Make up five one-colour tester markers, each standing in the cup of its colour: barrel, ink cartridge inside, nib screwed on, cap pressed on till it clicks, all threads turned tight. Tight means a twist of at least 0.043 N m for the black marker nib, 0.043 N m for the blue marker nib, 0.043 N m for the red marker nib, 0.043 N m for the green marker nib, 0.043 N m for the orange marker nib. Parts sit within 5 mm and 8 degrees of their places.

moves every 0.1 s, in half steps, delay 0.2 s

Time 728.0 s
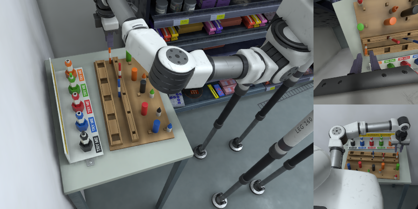C556 R473670426500600500531500405022e519616347

R500500500
R500502500
R500510500
R498518499
R498522499
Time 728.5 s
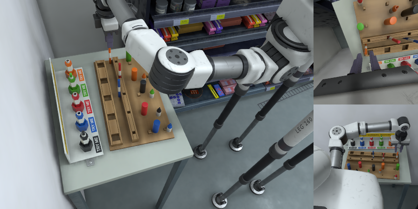C556 R473671426500600500531500405022e519616347

R500522500500500500484
R500514500
R500506500
R500502500
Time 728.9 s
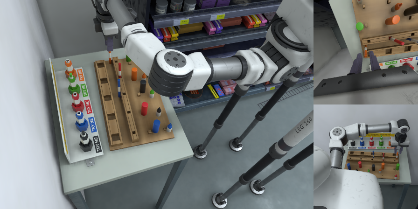C556 R473675425500600500531500405017e518618347

hold
hold
R500502500500500500497
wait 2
R500488500
R498470499
R487442494
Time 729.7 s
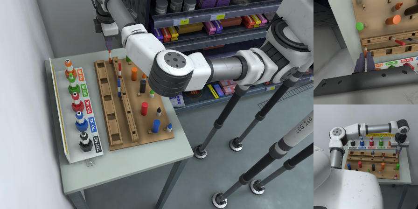C556 R473675425500600500532500405007e518618347

R478424487
R462418478
R449422469
R436432462
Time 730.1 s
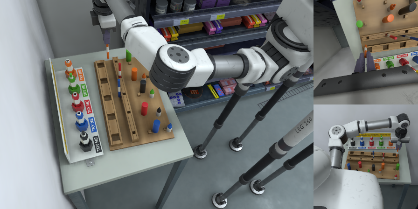C556 R470663423500600500532500405007e519612348

R429442458
R423454453
R420464451
R421482452
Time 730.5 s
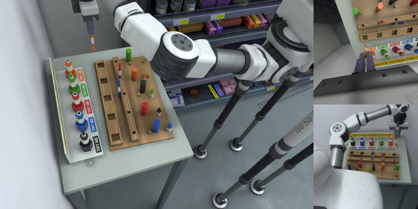C556 R456649415500600500531500405007e519607353

R428500457
R452520471
R478530487
R493524495
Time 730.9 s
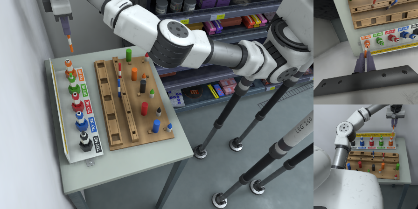C556 R440646406500600500532500405007e516608362

R498512499500500500500
hold
hold
hold
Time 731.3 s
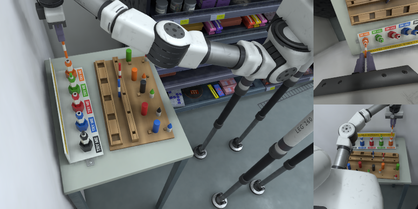C556 R439650405500600500531500405007e516610362

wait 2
R500508500
R502514501
R502518501
R500520500
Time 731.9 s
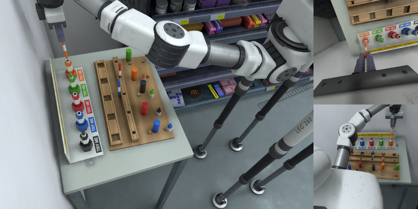C556 R439651405500600500531500405007e516610361

R500526500
R500536500
R500554500
R498568499
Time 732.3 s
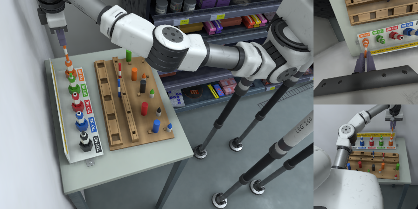C556 R439656405500600500531500405007e516613360

R498566499
R500556500
R500540500
R500526500
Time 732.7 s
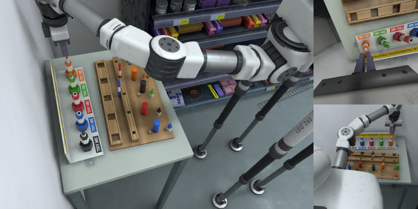C556 R439669405500600500531500405007e515619357

R500512500
hold
hold
hold
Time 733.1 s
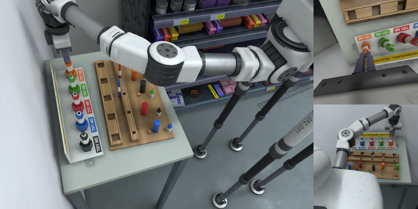C556 R439674405500600500531500405007e515621357

R500500500500500500515
hold
hold
hold
hold
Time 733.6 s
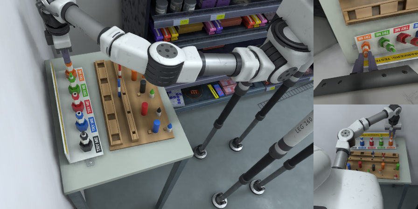C556 R439674405500600500531500405022e515621356

hold
hold
hold
R503484500
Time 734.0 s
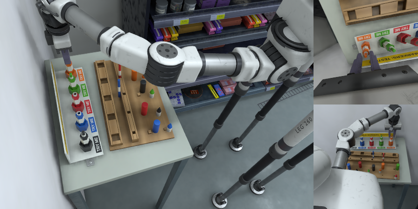C556 R439674405500600500531500405022e515621356

R510466500
R533446499
R560438498
R587452498
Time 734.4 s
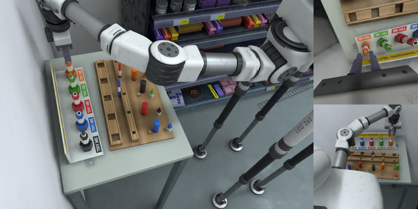C556 R442667405500600500532500405022e516618354

R602474498
R609496498
R610510497
R609522498
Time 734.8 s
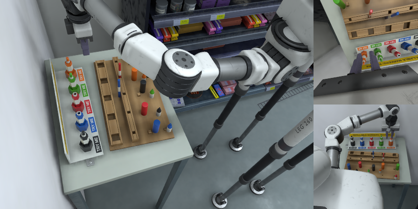C556 R461661404499600500531500405022e523613338

R602532498
R574538498
R544538499
R520526499
